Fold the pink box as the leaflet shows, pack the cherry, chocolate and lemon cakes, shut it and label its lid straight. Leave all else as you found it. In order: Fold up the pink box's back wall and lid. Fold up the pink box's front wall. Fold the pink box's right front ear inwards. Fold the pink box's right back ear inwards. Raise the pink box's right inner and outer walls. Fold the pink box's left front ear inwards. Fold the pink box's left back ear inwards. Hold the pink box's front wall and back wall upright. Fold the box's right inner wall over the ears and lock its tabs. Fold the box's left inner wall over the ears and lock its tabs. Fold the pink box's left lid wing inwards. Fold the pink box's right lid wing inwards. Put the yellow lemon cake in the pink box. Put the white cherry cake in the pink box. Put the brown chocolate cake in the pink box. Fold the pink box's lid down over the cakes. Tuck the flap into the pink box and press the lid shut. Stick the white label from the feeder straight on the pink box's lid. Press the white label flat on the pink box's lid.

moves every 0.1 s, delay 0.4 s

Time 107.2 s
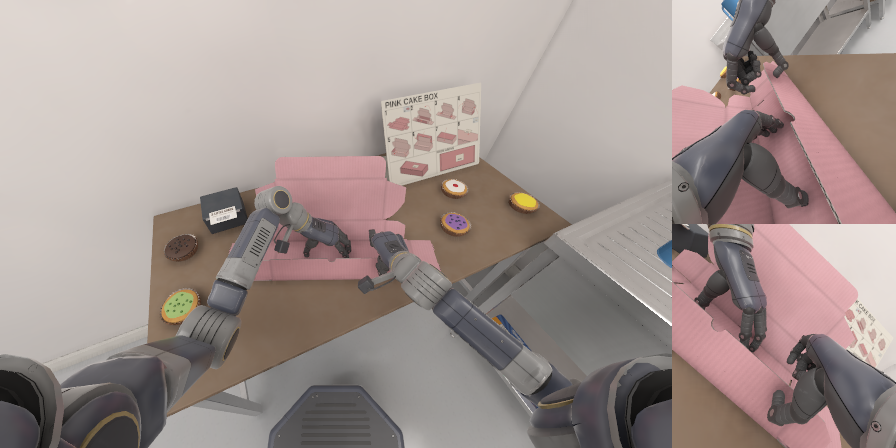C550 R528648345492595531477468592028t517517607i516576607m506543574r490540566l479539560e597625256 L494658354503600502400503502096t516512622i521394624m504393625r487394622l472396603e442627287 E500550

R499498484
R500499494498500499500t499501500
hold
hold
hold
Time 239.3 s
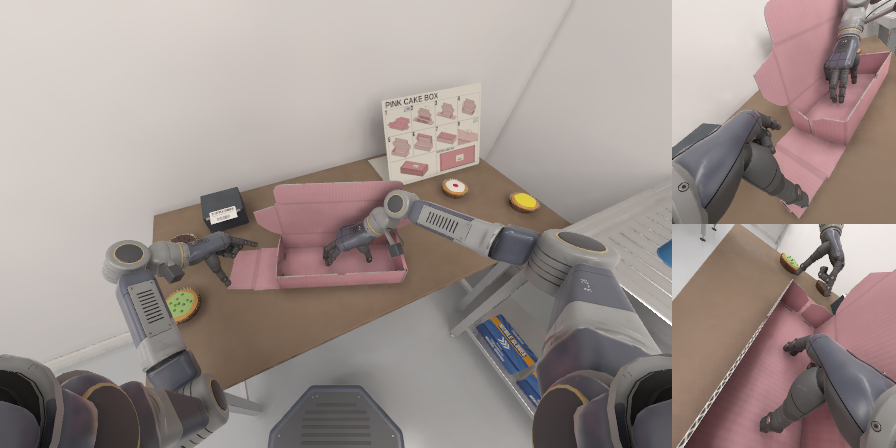C550 R510658348496600497400496495096t515487622i524606624m506607625r490540566l479539560e594591305 L438646339543590503453525415072t515513623i515394624m506457574r490460566l478461560e441637260 E500550

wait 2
Rm501475502 L500498500502505502500t500488502i500512502
L499497501503510504500t500483501i500517500e490497506
Rm501474502 L498497501504511504500t500484498i500515497
L498497500504511504500t500489493i500512489
Rt498506501 L499497500504511504500t500488485i501512484
L499497501504511504500t500490485i501510487
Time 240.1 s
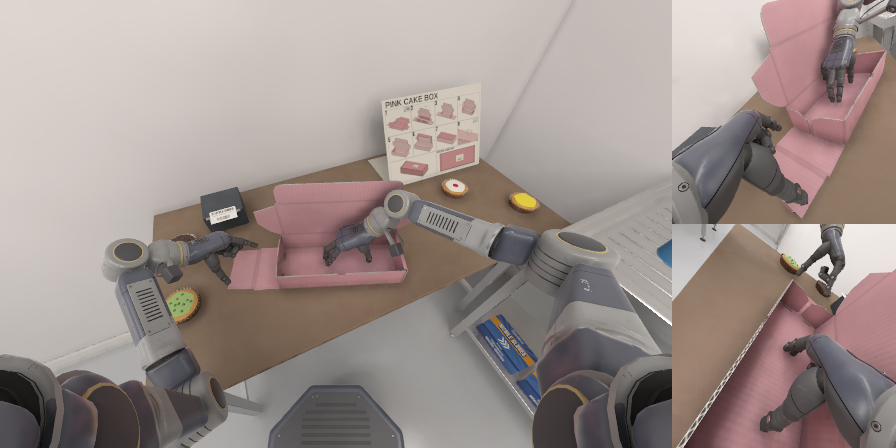C550 R510658348496600497400496495096t515487622i524606624m506607625r490540566l479539560e594591305 L438645339541591502448525418063t515507624i515401625m506457574r490460566l478461560e440637260 E500550

L499498500503512504500t500496491i501503492
L499498500503512504500t499499497i499498500
L498499501504511504500t500494498i500504499m500500499r500499499l501500498
L498501501503511504500t500497498i500502500m500499500r500499500l501500499
Rm500474502 L498502501503511505500t501496499i501504498m500500499
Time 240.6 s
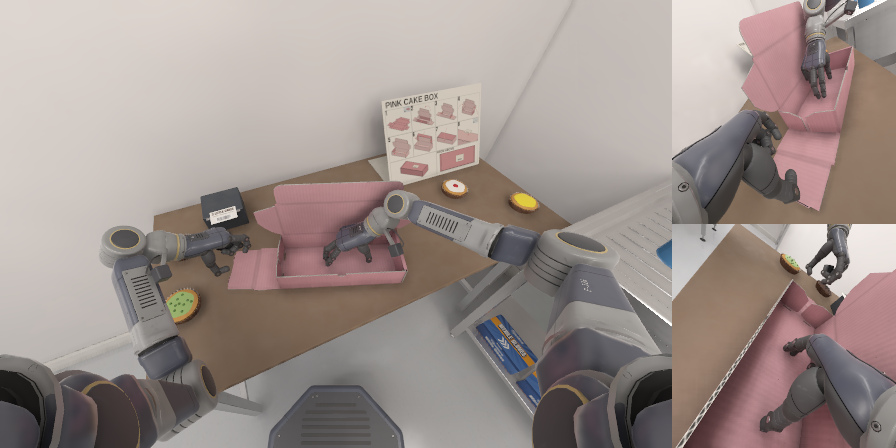C550 R510658348496600497400496495096t515487622i524606624m506607625r490540566l479539560e594591305 L437644339534594501430526434030t516485609i516423609m506457574r490460566l478461560e435635265 E500550

L498503501503511505500t501501500i500499500m500500501r500500501
L498505501503511504500t500501500
L498507501502512504500
Rm501474502 L497508502502512504500
L497509502502511504500
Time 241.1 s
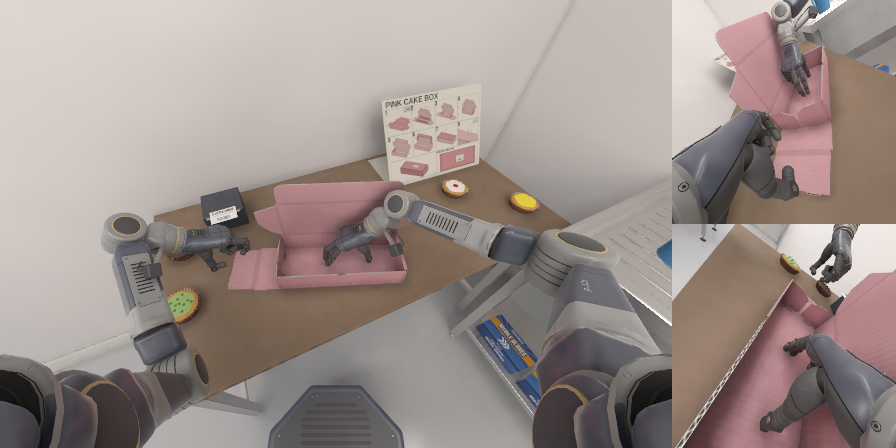C550 R510658348496600497400496495096t515487622i524606624m506607625r490540566l479539560e594591305 L435644340526597501415523452025t516481607i516425607m506456574r490459566l479461559e431633270 E500550

L497510502502511505500
L497512502502512505500
Rt499506501 L497513502502512504500
Rm501473502 L496514501502511504500
L497518501502508503500
